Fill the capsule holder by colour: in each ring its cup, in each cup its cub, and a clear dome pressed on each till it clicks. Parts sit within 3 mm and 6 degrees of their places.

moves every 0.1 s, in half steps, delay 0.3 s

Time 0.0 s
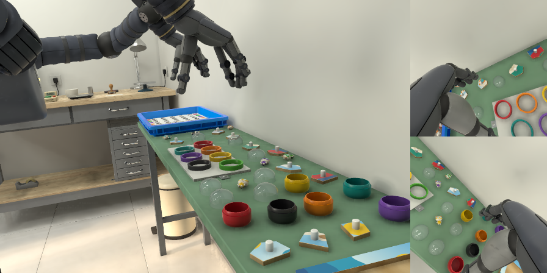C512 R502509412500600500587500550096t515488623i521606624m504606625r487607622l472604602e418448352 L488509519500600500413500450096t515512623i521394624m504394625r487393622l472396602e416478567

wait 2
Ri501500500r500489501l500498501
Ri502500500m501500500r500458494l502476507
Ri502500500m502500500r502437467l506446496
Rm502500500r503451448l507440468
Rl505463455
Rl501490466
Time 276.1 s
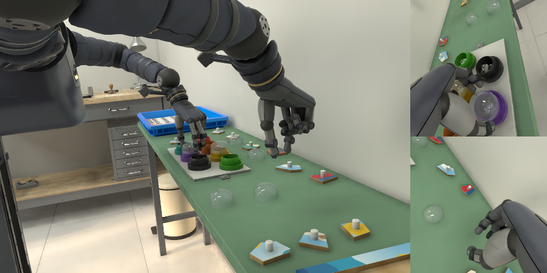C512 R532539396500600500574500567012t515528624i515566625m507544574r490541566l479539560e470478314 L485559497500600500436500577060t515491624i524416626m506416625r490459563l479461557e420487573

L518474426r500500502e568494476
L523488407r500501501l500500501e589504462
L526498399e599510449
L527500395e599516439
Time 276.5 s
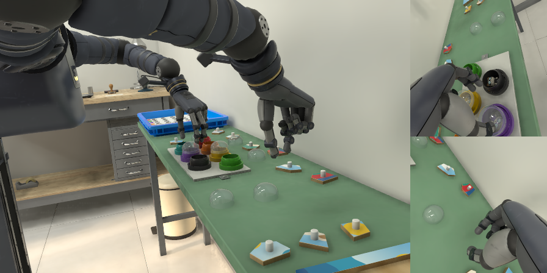C512 R532539396500600500574500567012t515528624i515566625m507544574r490541566l479539560e469479314 L487551487500600500436500577064t515493624i524414626m506414625r490459565l479461559e429485570

L527498395e593514433
L524500395
L526500397
L527498395
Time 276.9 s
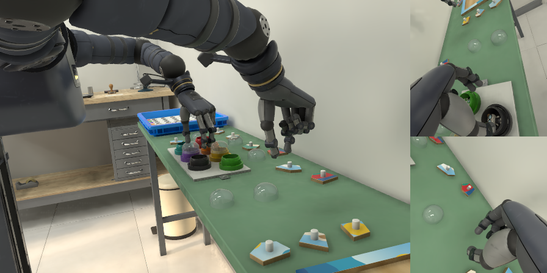C512 R532539396500600500574500567012t515528624i515566625m507544574r490541566l479539560e470478314 L493550465500600500436499577064t515493624i524414626m506414625r490460566l478461560e450487557

L526500397e565512414
L526500397e559508409
L524502398e551508406
L524510402e540516410
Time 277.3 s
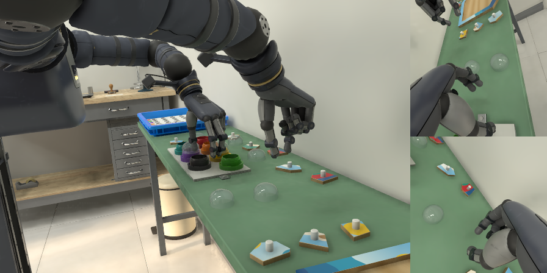C512 R532539396500600500574500567012t515528624i515566625m507544574r490541566l479539560e469479314 L498551442499600500436499577064t515493624i524414626m506414625r490460566l478461560e466490539

L521518413e530520417
L514522438e517520440
L508520466e507516468
L504512485e502508487
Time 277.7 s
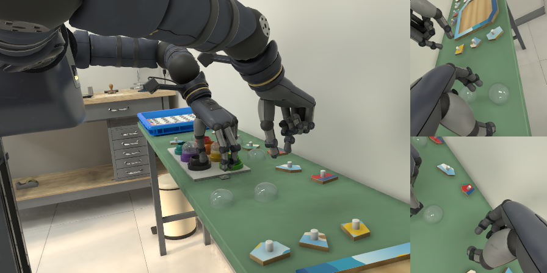C512 R532539396500600500574500567012t515528624i515566625m507544574r490541566l479539560e469479314 L503553421499600500436499577064t515493624i524413626m506414625r490460566l478461560e475493519

hold
hold
hold
L499514502
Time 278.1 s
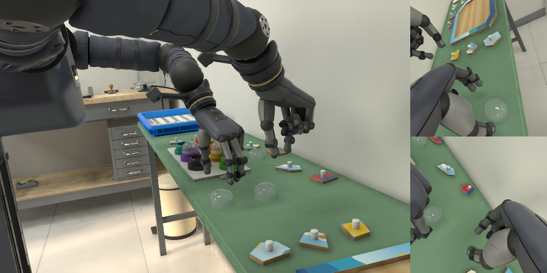C512 R532539396500600500574500567012t515528624i515566625m507544574r490541566l479539560e469479314 L504555416500600500436500577064t515493624i524413626m506414625r490460566l478461560e476495514

L498532503
L498550503
L499558502
L497548500
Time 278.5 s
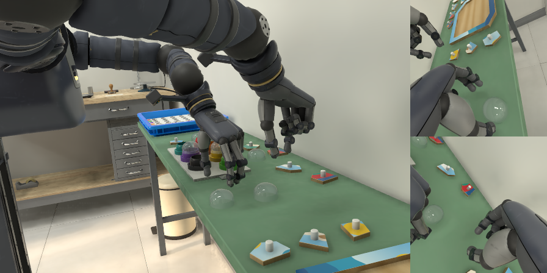C512 R532539396500600500574500567012t515528624i515566625m507544574r490541566l479539560e469479314 L504559416500600500436500577064t515493624i524413626m506414625r490460566l478461560e475497514

L498526499
L500510500
hold
hold
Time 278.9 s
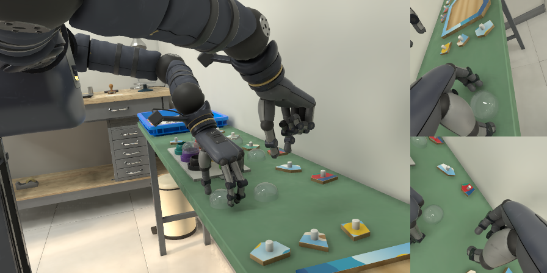C512 R532539396500600500574500567012t515528624i515566625m507544574r490541566l479539560e469479314 L504568416500600500436500577064t515493624i524413626m506414625r490460566l478461560e474504513

Lt500496500i500503500m500504500
Lt500495500i500504500m500505500
Lt500495500i500504500m500505500
Lt500496500i500504500m500505500
Lt500496500i500505500m500505500
